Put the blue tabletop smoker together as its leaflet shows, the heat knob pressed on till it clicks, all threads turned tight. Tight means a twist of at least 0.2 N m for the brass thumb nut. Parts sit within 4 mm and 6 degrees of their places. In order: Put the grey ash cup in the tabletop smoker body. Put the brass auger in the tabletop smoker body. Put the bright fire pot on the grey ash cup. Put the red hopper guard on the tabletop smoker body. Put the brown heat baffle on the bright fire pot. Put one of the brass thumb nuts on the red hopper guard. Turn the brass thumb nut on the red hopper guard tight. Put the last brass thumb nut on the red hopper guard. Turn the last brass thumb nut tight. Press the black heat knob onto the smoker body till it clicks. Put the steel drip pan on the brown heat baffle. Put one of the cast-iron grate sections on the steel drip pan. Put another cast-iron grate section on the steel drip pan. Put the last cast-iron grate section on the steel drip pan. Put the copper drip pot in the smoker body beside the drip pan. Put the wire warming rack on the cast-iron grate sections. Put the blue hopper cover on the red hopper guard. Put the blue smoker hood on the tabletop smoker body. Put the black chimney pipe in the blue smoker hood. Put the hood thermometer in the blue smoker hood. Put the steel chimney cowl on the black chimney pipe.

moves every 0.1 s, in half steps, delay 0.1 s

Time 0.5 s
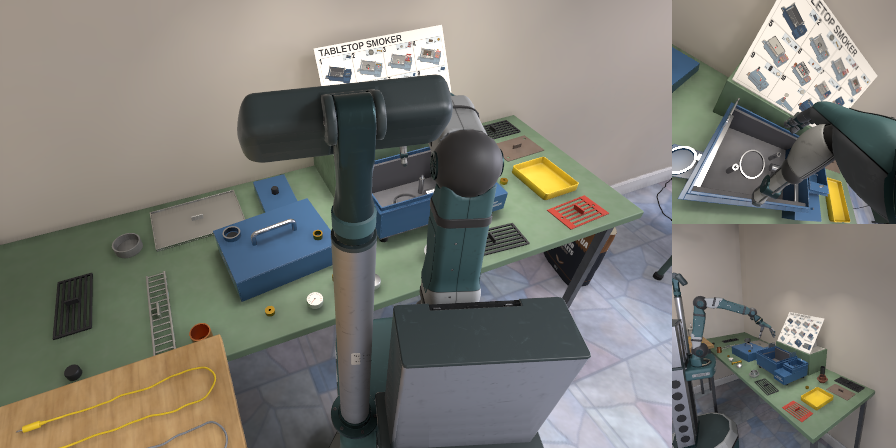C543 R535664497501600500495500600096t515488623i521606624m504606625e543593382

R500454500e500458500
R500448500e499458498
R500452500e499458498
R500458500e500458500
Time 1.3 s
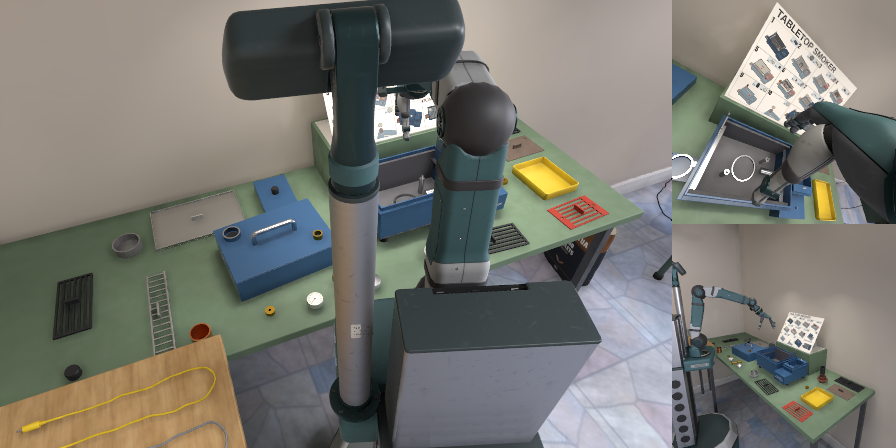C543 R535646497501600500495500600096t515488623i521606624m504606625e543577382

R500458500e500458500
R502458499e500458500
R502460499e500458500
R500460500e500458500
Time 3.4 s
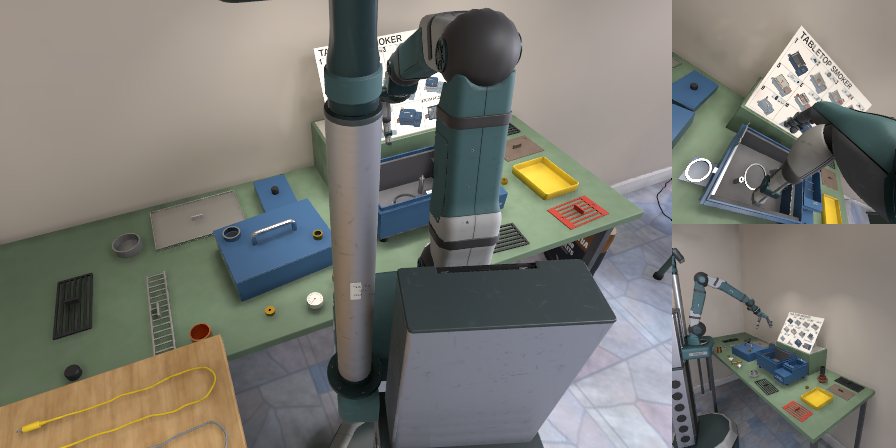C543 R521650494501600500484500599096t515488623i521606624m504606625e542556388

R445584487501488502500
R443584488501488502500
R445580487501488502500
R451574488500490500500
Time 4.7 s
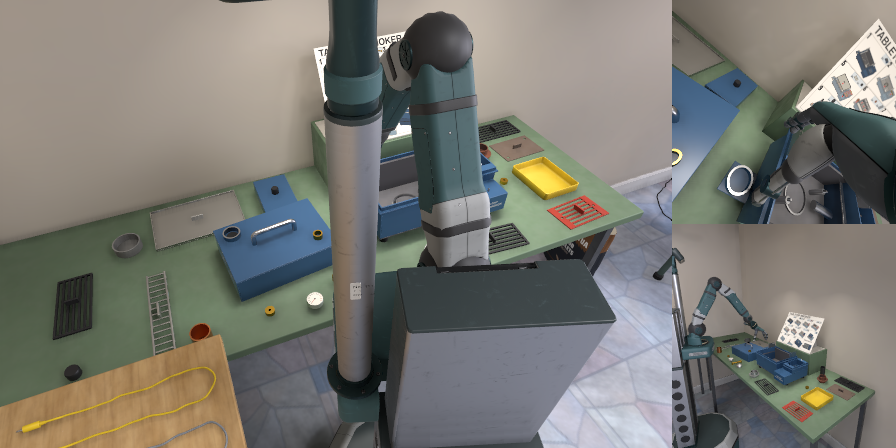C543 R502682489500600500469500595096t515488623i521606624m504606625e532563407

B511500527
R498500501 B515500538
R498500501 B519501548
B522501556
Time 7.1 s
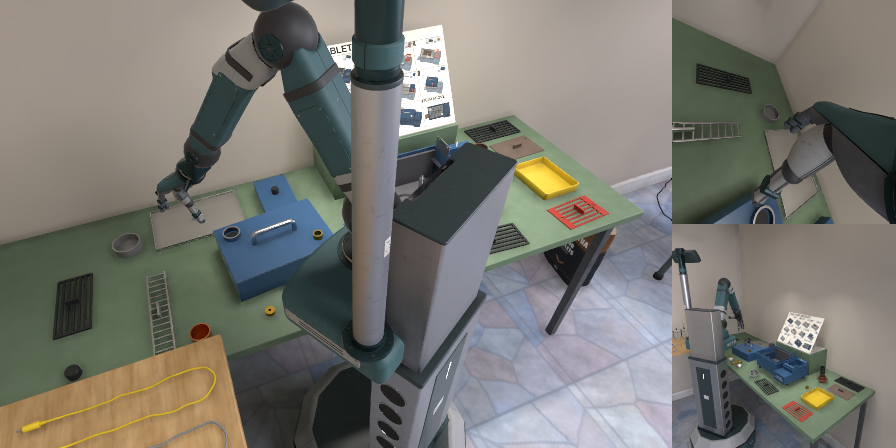C543 R396682454500600500408500540096t515488623i521606624m504606625e477563422

R478512510t500504501i500498501
R455522518t500516504i500490503m500494501
R433534528t500507502i500494502m500498500
R420540533t500499500i500499500m500497500
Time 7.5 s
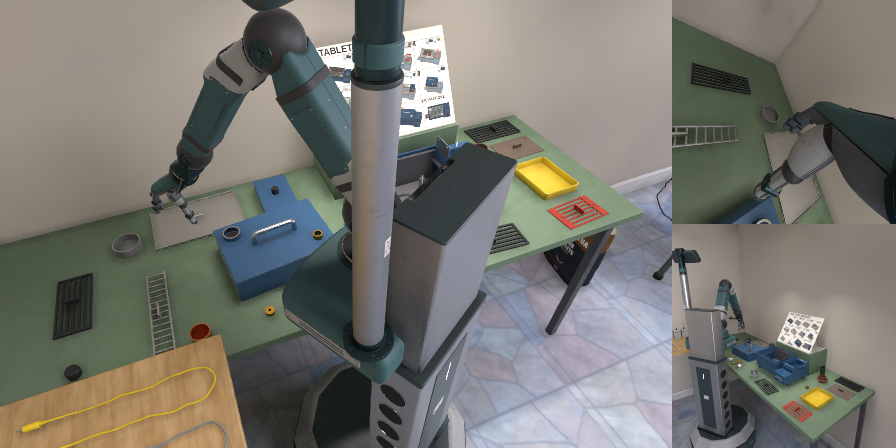C543 R387686457500600500408500540087t515498626i521599626m504602626e469568426

R412544535
R408546536501498502500t500495499i500503499
R406548537
R406548537
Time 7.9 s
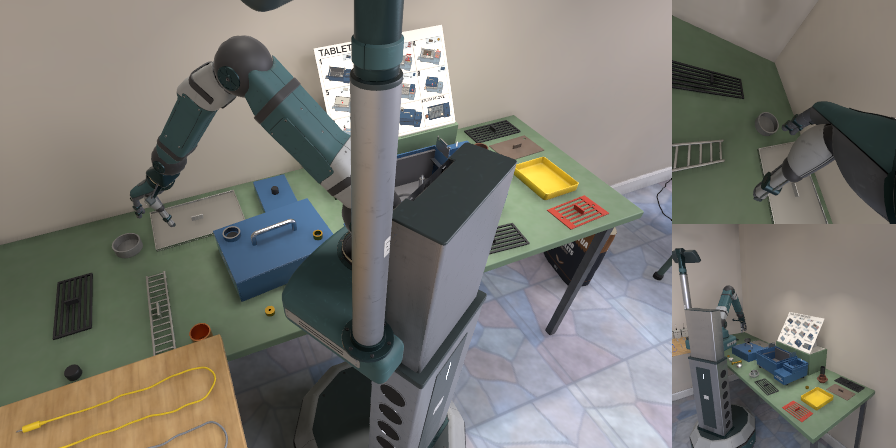C543 R370695464501600500408501540093t515492624i521598627m504602625e457578430

R409546538
R409546538
R408548536
R412552535
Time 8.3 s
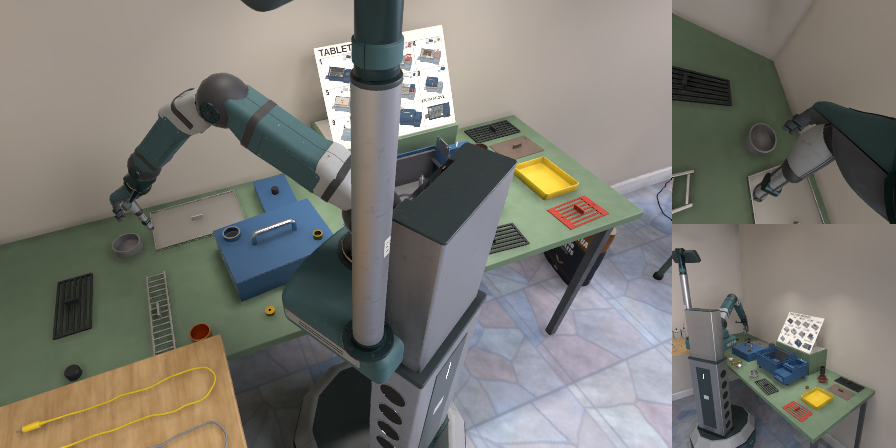C543 R350705472501600499408501539093t515492624i521599626m504602625e444597436

R425558530
R444560523
R466556513
R485546506
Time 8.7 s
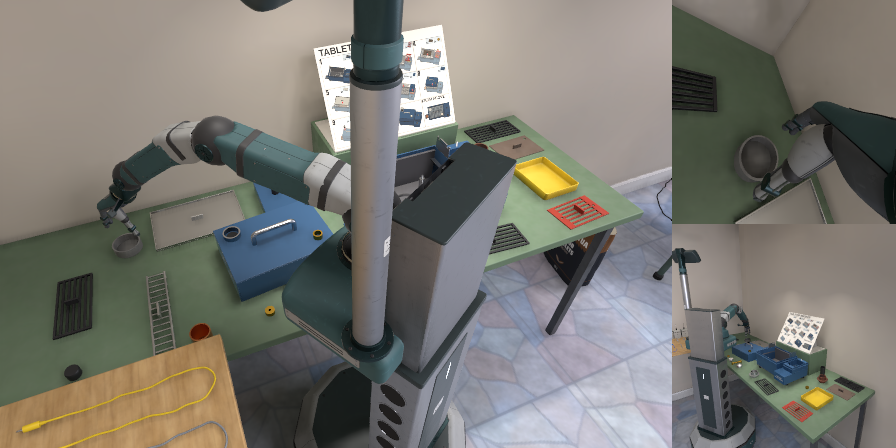C543 R335717477501600499408501539093t515492624i521599626m504602625e435620439

R495526503
R498510501
hold
hold
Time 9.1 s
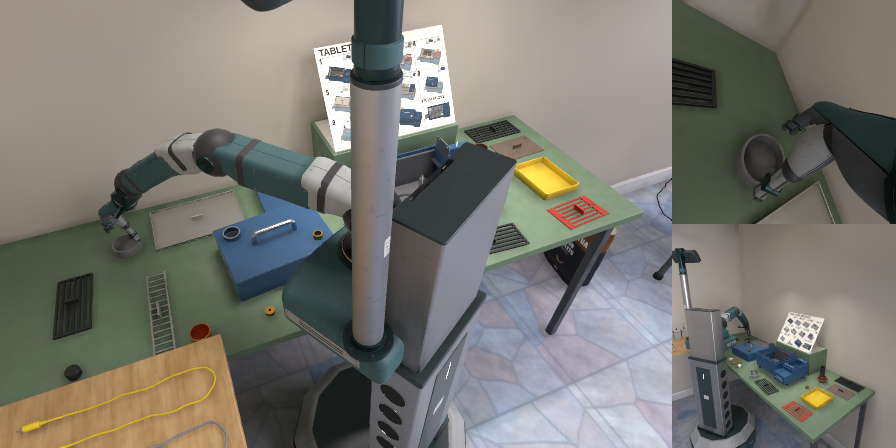C543 R334722478500600500408500539093t515492624i521599626m504602625e434628440

R499510496502498499500
R500522494
R500530494499498498500
R499532498
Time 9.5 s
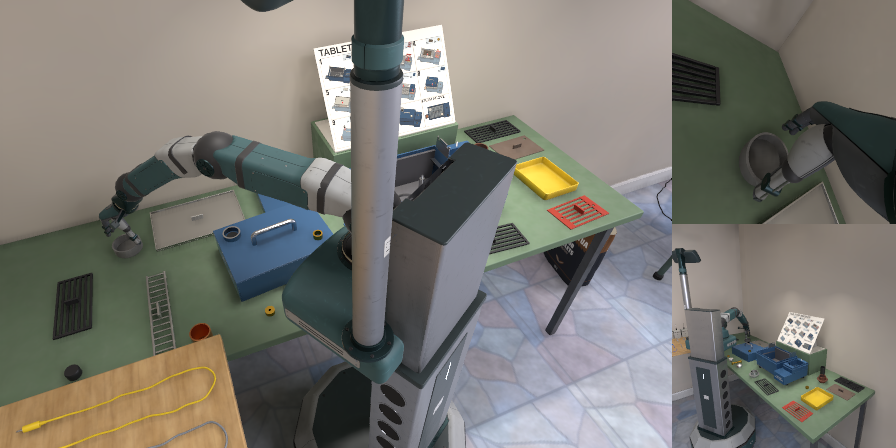C543 R334725477500600500408500538093t515492624i521599626m504602625e434629440

R500528500
R500520500
R500508500501500502500
hold
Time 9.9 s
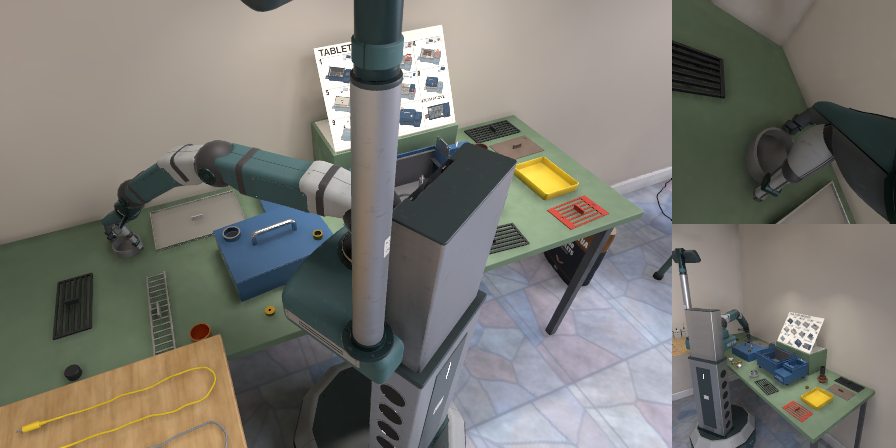C543 R334731477501600500407501538093t515492624i521599626m504602625e433635440

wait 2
Rt500505500i500500499m500495500
R500500500i500500499
Ri500501499
Rt500504500m500495500
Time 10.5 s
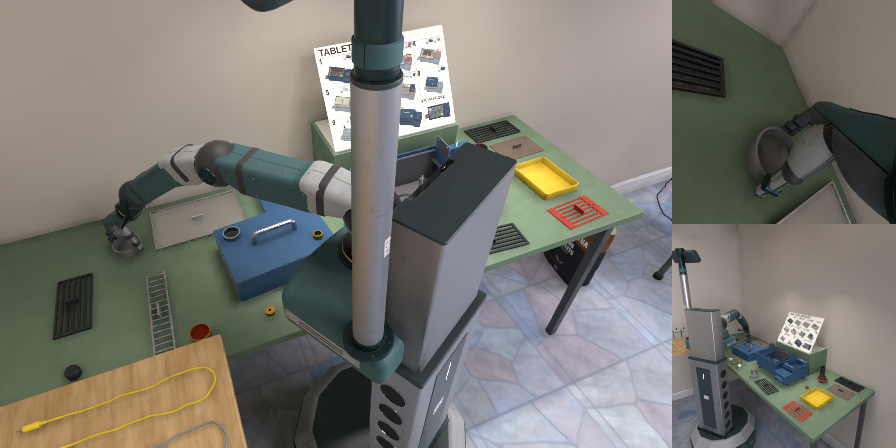C543 R334731477500600500407500538086t515496625i521596627m504598625e433634440

Rt500505500i500504498m500495500
Rt500505500i500509498m500495500
Rt500499500m500495500
Rm500495500
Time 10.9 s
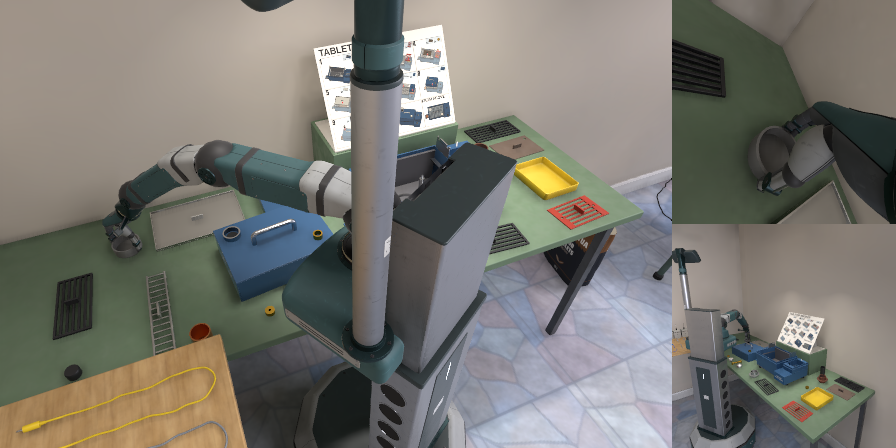C543 R334731477500600500407500538079t515501624i521598627m504593625e433635440

Rt500506501i500501500m500499500
Rt501520500i500491502m500496499
Rt501532498i500483503m500492499
Rt501531497i500482503m500487499
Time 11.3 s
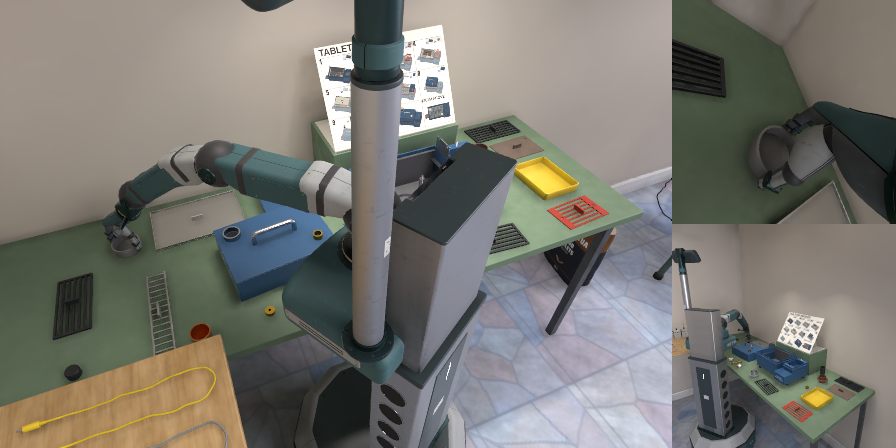C543 R334731477500600500407500538075t516505625i521597627m504593625e433635440

R501484502t500529496i499484502m500482498
R503458505t500529496i499483502
R510432514500502500500m501482498
R521414526500506500500i499485501m501483498
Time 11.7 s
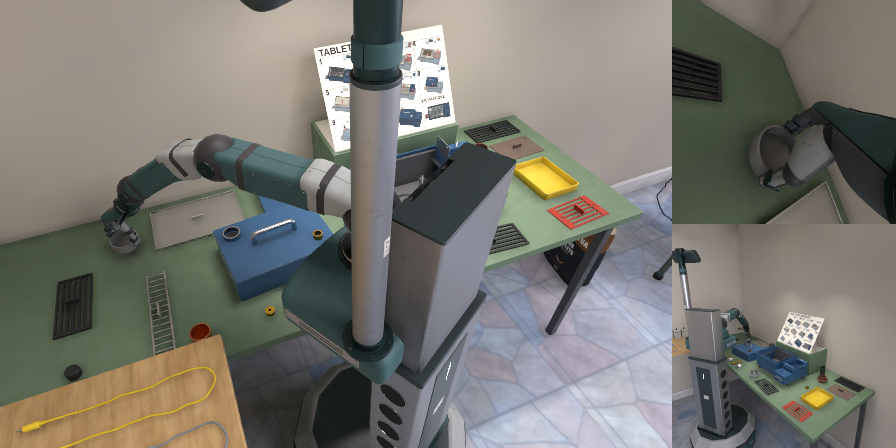C543 R335725477500600500408500538073t516505625i521594627m503592625e433631440

R527408534500508500500
R531406540500508500500
R528416538499506498500
R525428533499506498500
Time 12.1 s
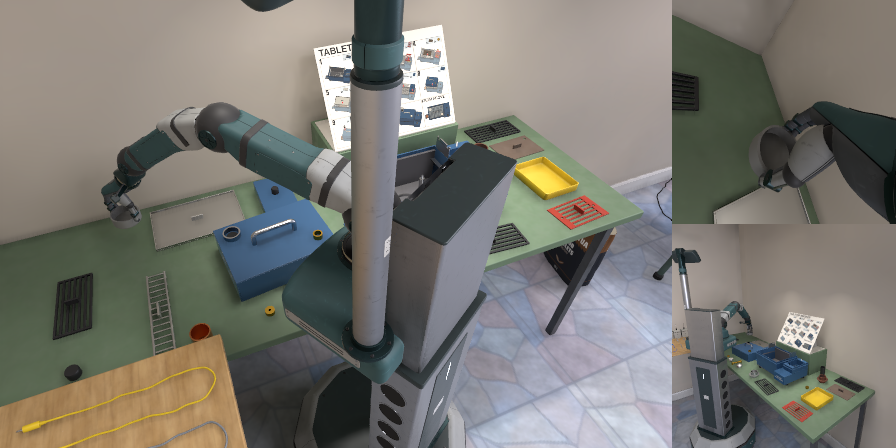C543 R340706485499600500410499543072t516505625i521593627m504592625e438614442

R516452523
R507478511
hold
hold
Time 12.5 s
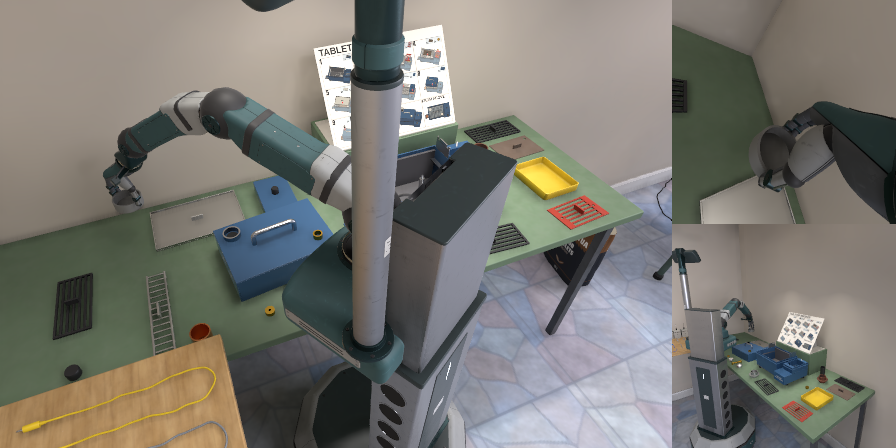C543 R343698488500600500411500545072t516505625i521593627m504592625e442607443

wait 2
B500500500
B496500506
B488500516
Rt500531496i500487501 B479499531
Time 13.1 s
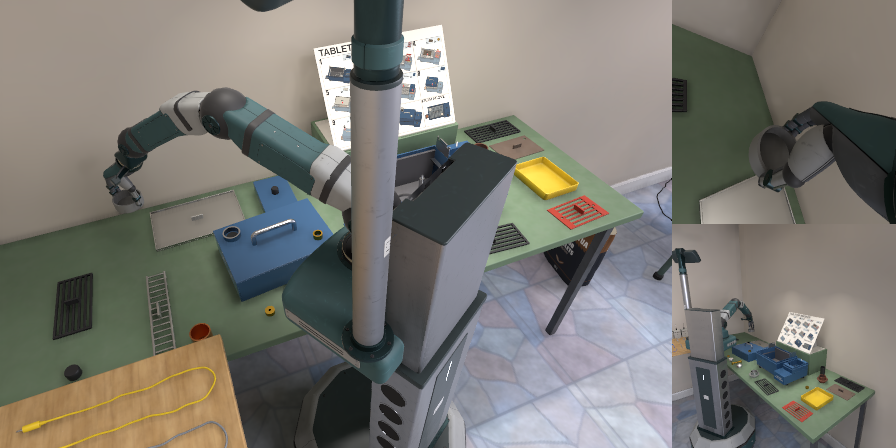C543 R343698488500600500411500545072t516505625i521593627m504592625e443607441

R503494495 B470499546
R500496494 B462497559
B455496569
B450495575
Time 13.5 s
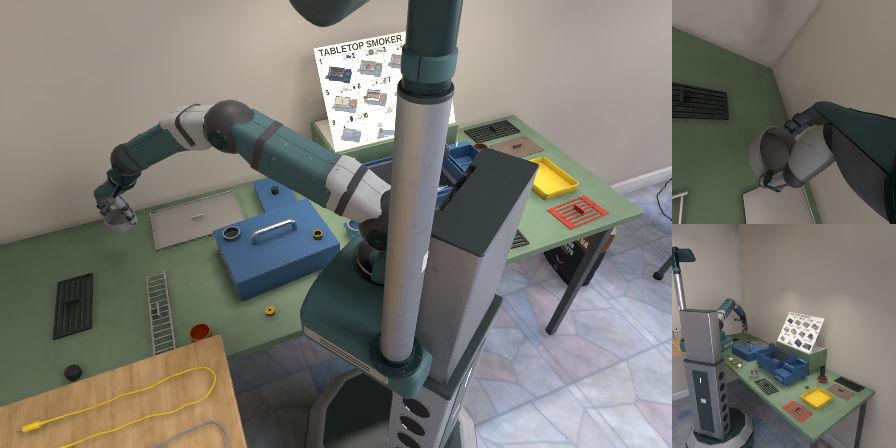C543 R345698463500600500407500536072t515505625i521593627m504592625e448607427

R502498499 B445495578
B441494581
B439493583
B438493583
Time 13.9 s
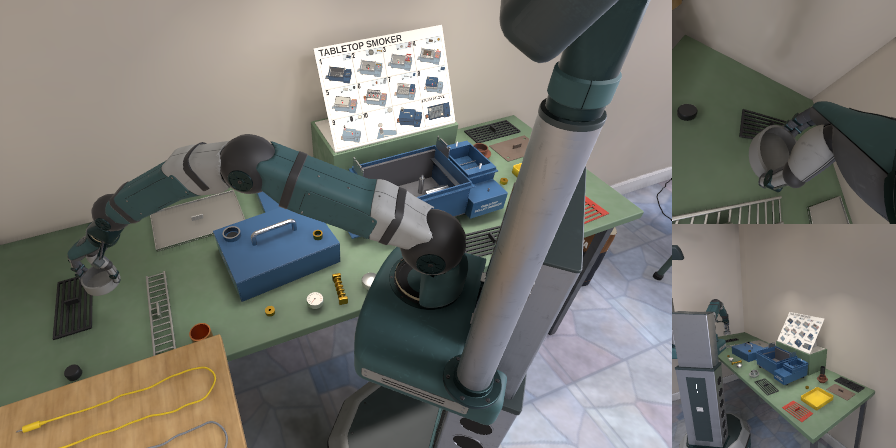C543 R357698402500600500401500512072t515505625i521593627m504592625e468607389

B438493579
B441494574
B445494568
R499500502 B449495562
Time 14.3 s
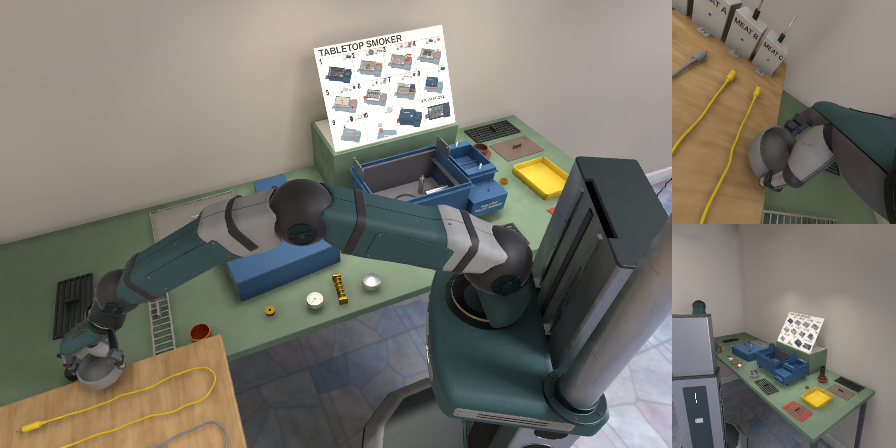C543 R379697353500600500400500490072t515505625i521593627m504592625e487607368

B455496553
B462496544
B470497535
R498502501 B478498523
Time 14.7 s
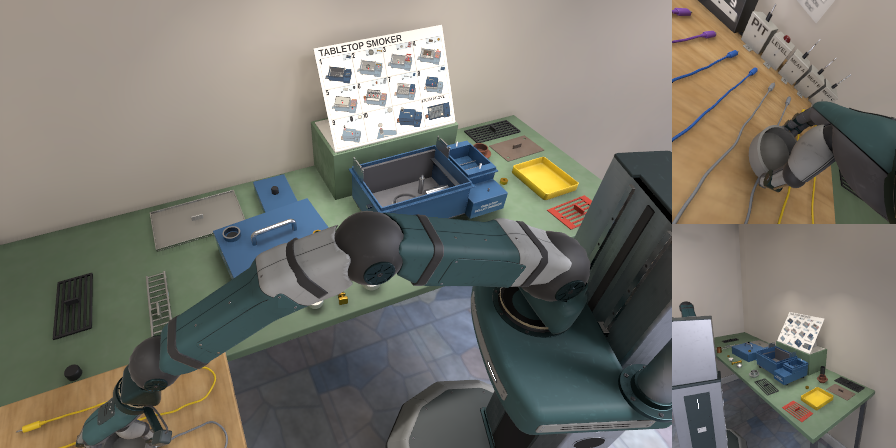C543 R406697318500600500404500473072t515505625i521593627m504592625e509607351

R497502503 B487498512
R497500505 B494498502
B492498493
B482498482
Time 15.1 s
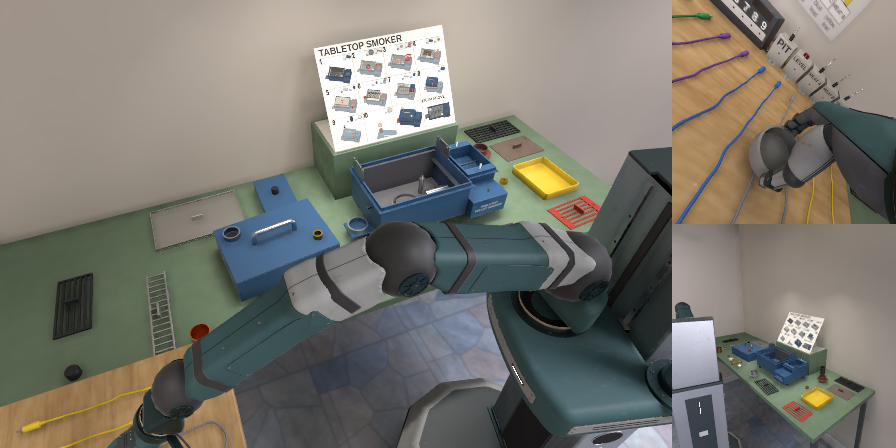C543 R415698311500600500405500469072t515505625i521593627m504592625e518607348

B469499466
R503494503498502501500 B458500447
R500498506 B450502435
R501500502500500500500 B443503427
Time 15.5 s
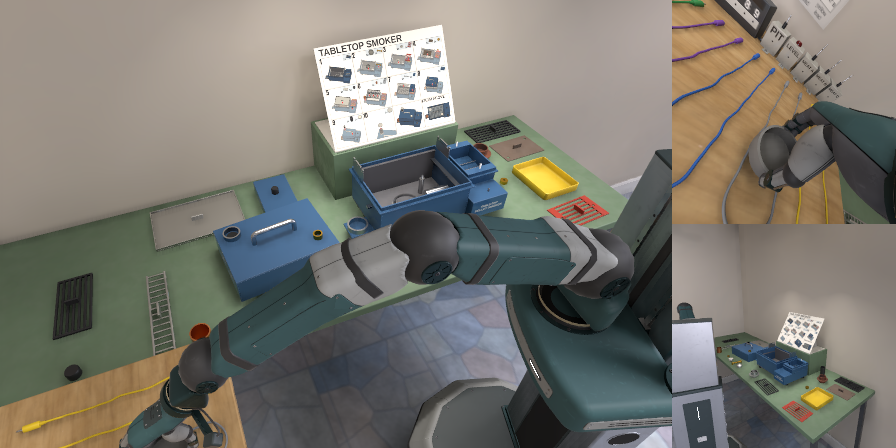C543 R423697324500600500403500475072t515505625i521593627m504592625e528607355

R502498501 B438504423
B434505421
B434506421
Rt499531496i498488501m502484498 B436506425
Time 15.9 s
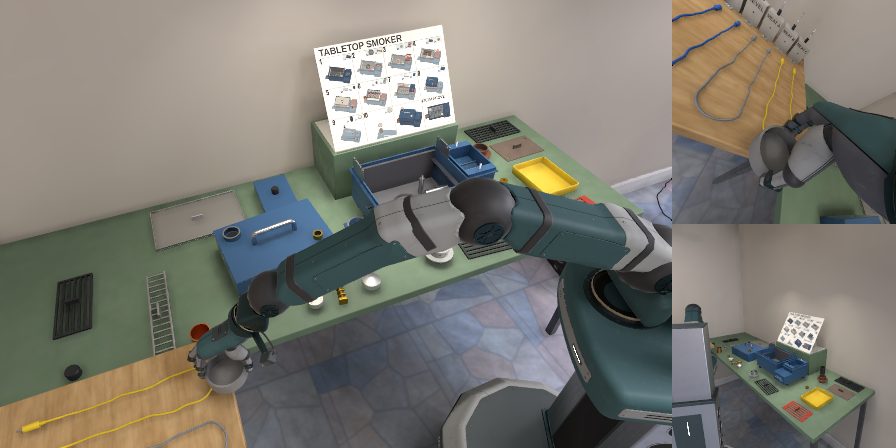C543 R443698363500600500400500495072t515505625i521593627m504592625e551607372

B441506433
B447505441
R498498499 B456504453
R498500499 B466504465
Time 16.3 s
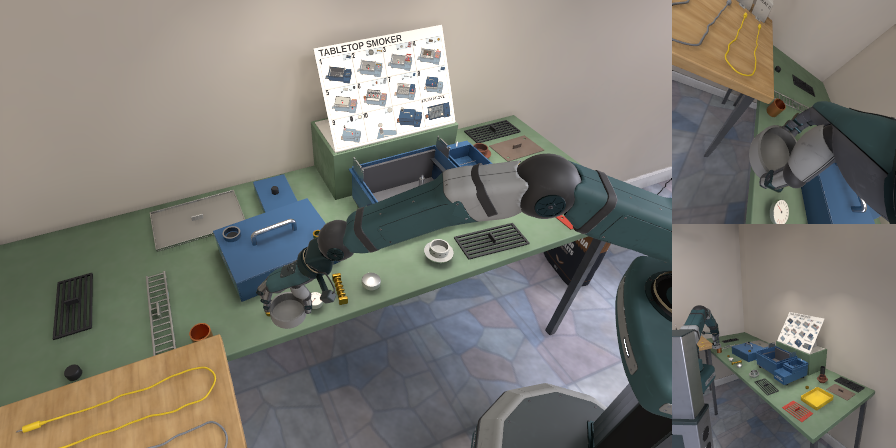C543 R470697397500600500401500515072t514505625i521593627m504592625e578607384

R498502499 B478503478
R498502501t502531497m501483499
R497502497
hold
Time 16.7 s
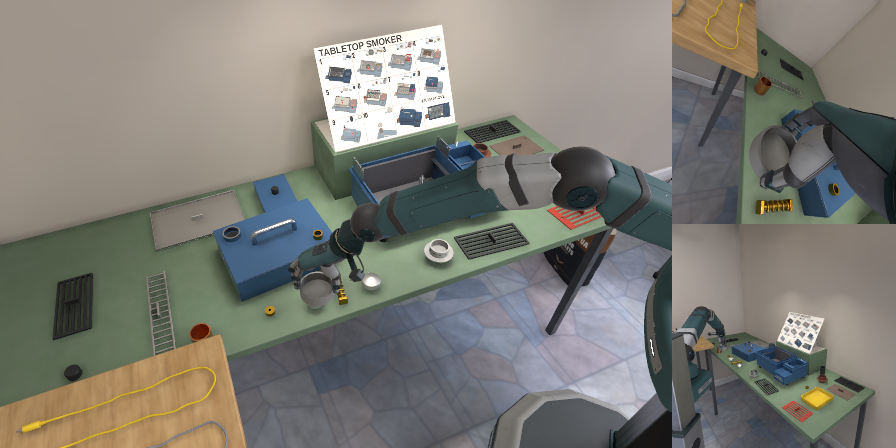C543 R482697407500600500402500522072t514505625i521593627m504592625e588607387

hold
hold
hold
hold
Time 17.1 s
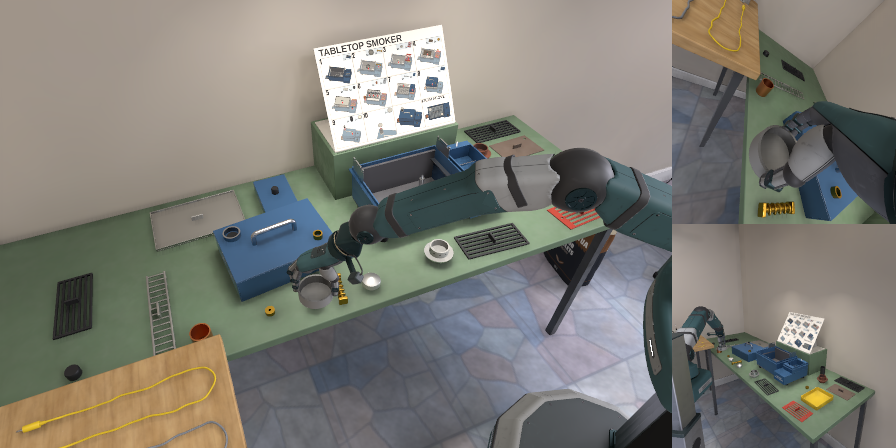C543 R481698406500600500402500521072t514505625i521593627m504592626e588607387

hold
R514496523500504500500 B500500500
R529494546500508500500
R542490566500512500500
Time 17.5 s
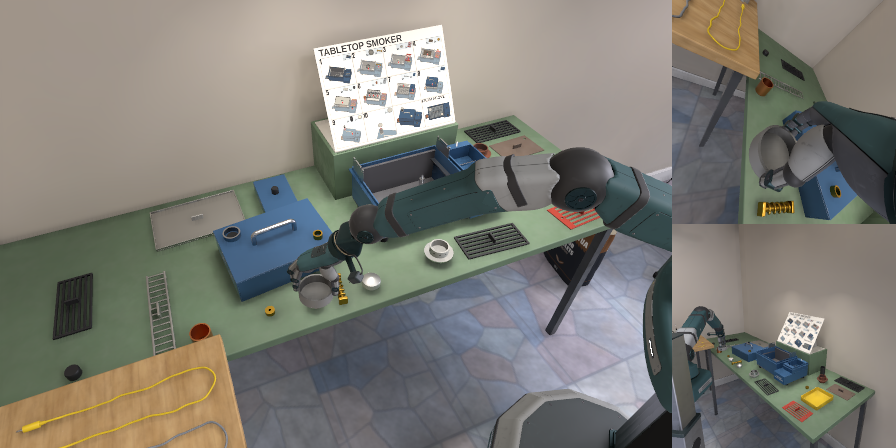C543 R482697408500600500403500523072t514505625i521593627m504592626e589606388

R549488578500514500500
R554488587500516500500
R555488591500516500500t502531496
R557488593500516500500
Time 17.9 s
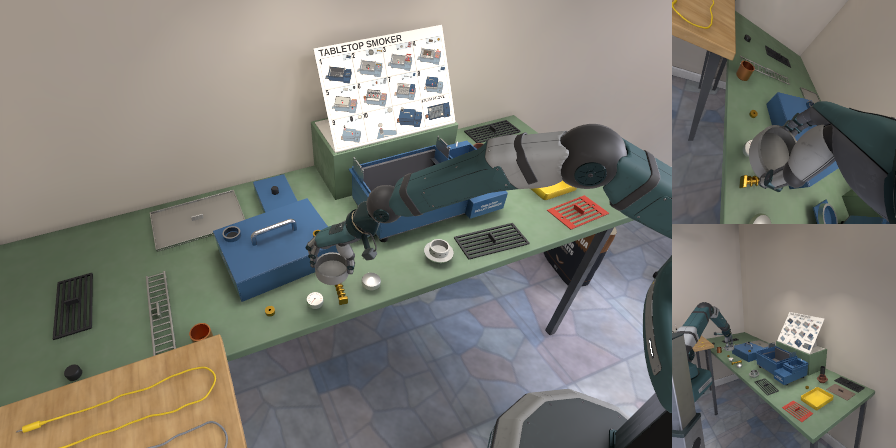C543 R492695424500600500405500532072t514505625i521593627m504592626e594600394

R557488593499516498500
R558486595499516498500
R558488595500516500500
R556486595500518500500
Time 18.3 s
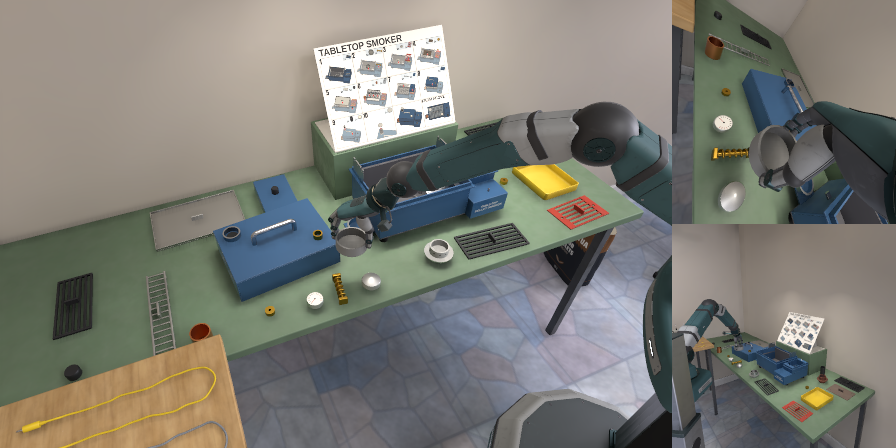C543 R504693444500600500410500544072t515506625i521594627m504592626e600595402

R558488595500518500500
R558488595500516500500
R557488593500516500500
R557488593500516500500
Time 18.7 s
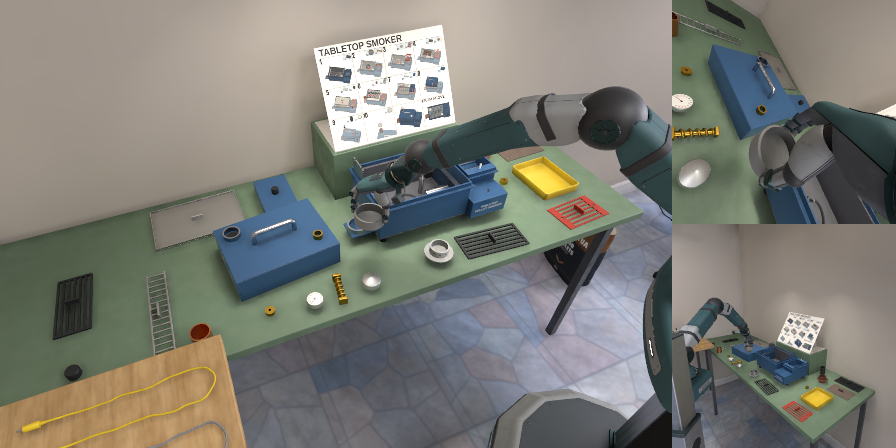C543 R516690464500600500417500555072t515506625i521594627m504592626e606593409

R558492595500516500500
R559500594500516500500
R559508592500516500500
R557522591500516500500
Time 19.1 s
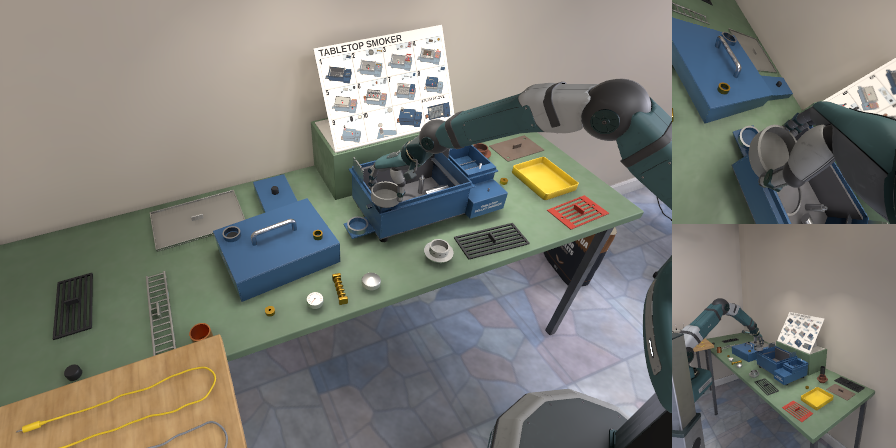C543 R528689484500600500424500565072t515506625i521594627m504592626e611594417

R554532589500516500500
R553546585502514499500
R549554578502512501500
R541566564501512502500
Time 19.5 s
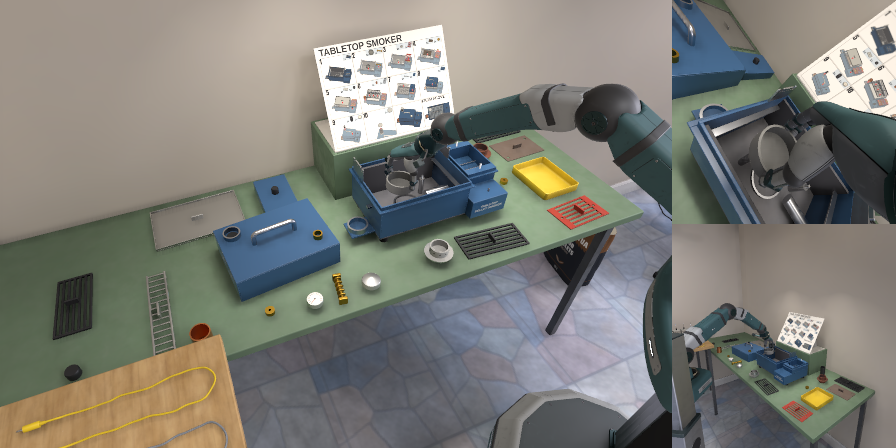C543 R540698505500600500433500575072t515506625i521594627m504592626e614605429

R532576552500510500500
R521576532
R510566516
R505548505
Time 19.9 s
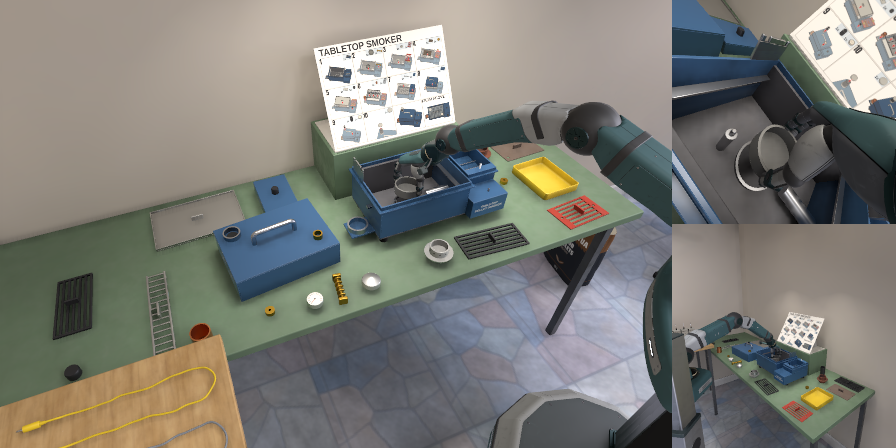C543 R545712514500600499438501578072t515506625i521594627m504592626e614615434

R503532503
R502516501
hold
hold
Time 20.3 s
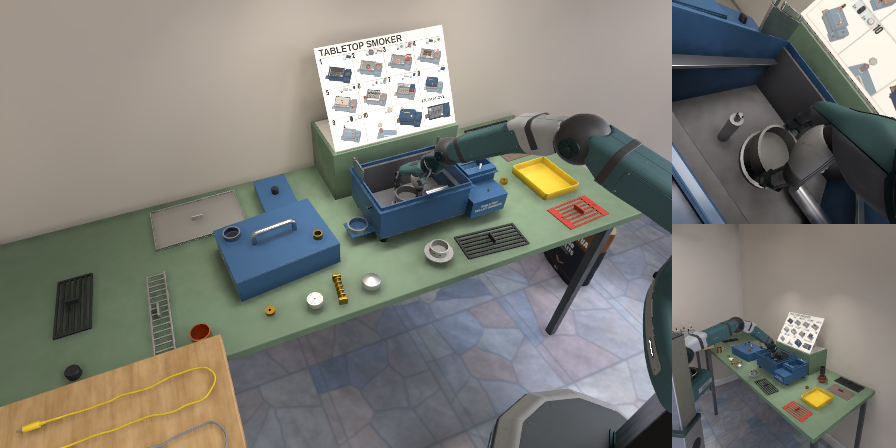C543 R546719515500600500438500578072t515506625i521594627m504592626e614621435

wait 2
R499500498
R499502496501496498500
R499506496503494497500
R499510496503494497500
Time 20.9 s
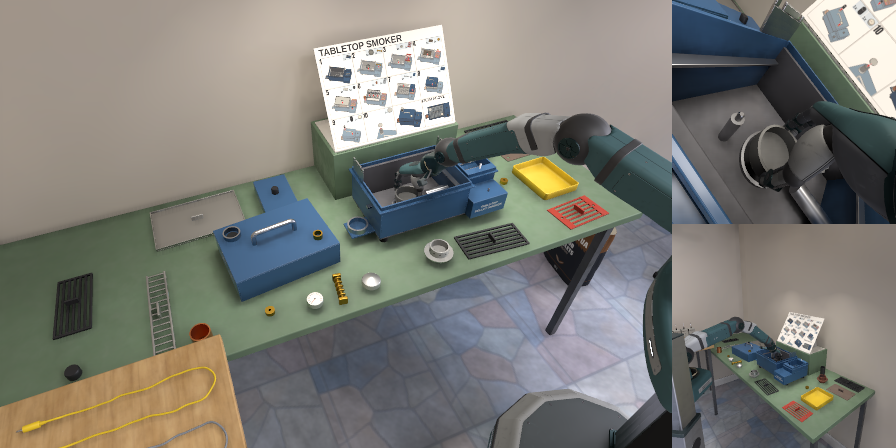C543 R546720514501600500437500577072t515506625i521594627m504592626e613621435

R499510496501494498500
R499510498501496498500
R499510498
R500510500
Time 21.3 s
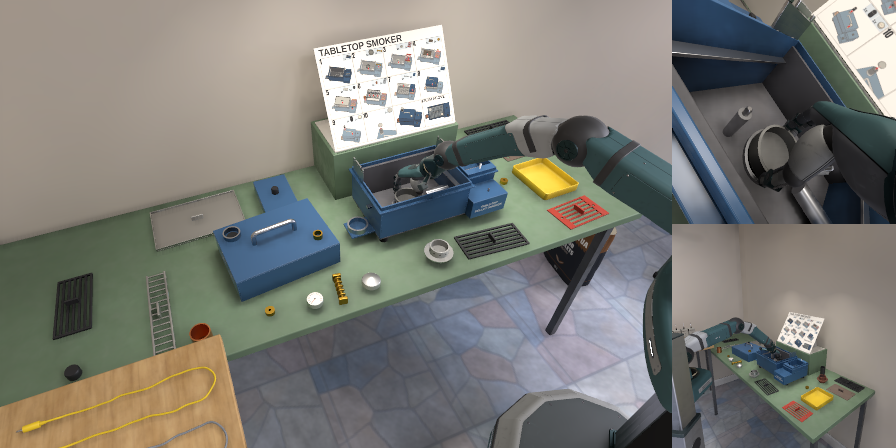C543 R546722514503600502434500575072t515506625i521594627m504592626e613622435

R500506500
hold
hold
Rt500515499i500494501m500491500
Rt500499500i500499500m500499500
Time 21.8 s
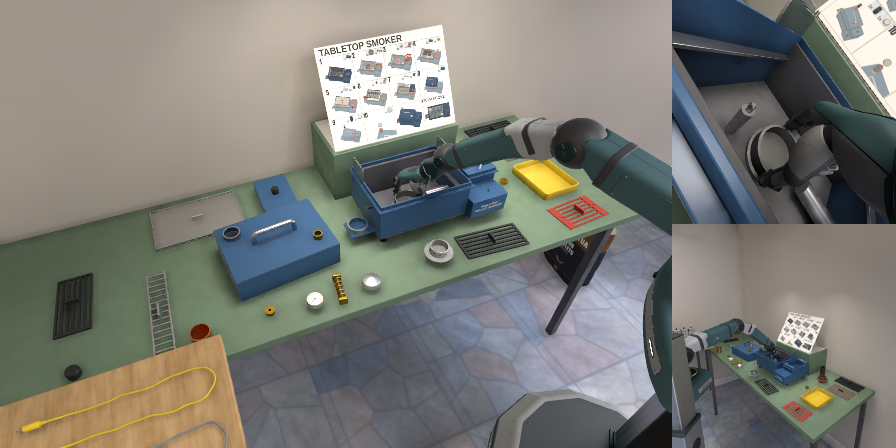C543 R546723514503600502434500575072t515506625i521594627m504592626e613623435

Rt500498500i500502500m500502500
Rt500497500i500504499m500504500
Rt500492500i500506499m500506500
Rt500491500i500507498
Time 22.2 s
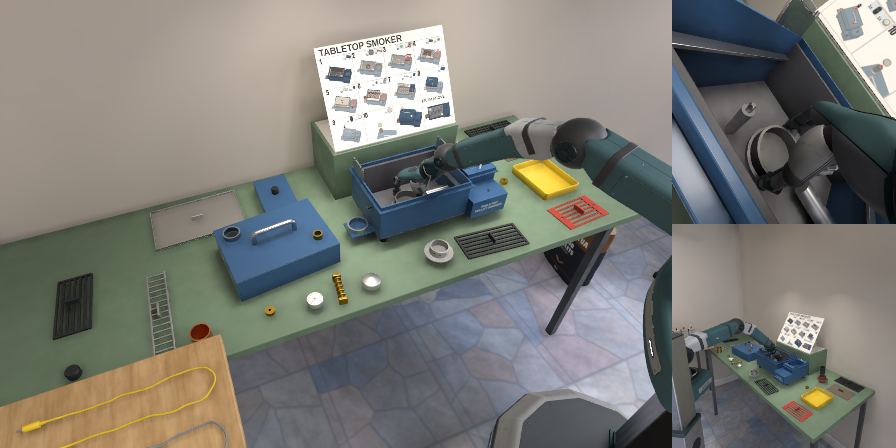C543 R546723514503600502434500575079t515502625i521597627m504595626e613623435

Rt500494500i500504499
Ri500499500
Ri500498500
hold
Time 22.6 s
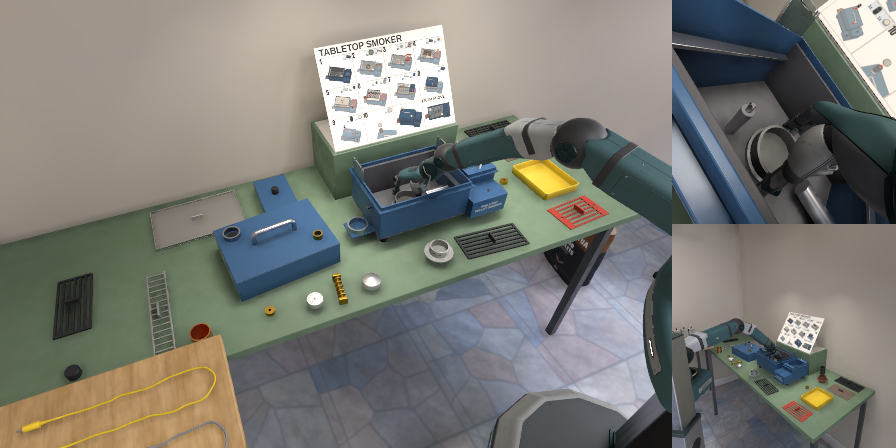C543 R546723514503600502434500575089t515494625i521598626m504599626e613623435

Ri500502499
Ri500504498
Ri501505497
R500494500i501506496
R500480500i500503498
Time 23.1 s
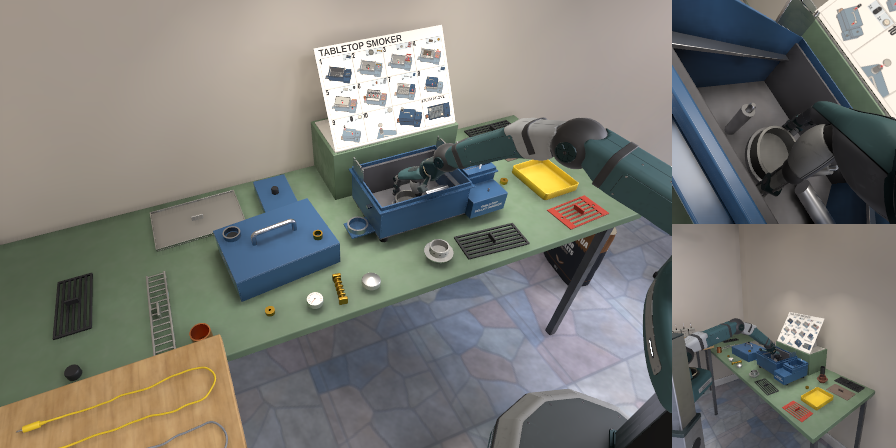C543 R546723514503600502434500575089t515495625i521598626m504599626e613623435

R500470500i500501500
R502468499
R500476500i500498501
hold
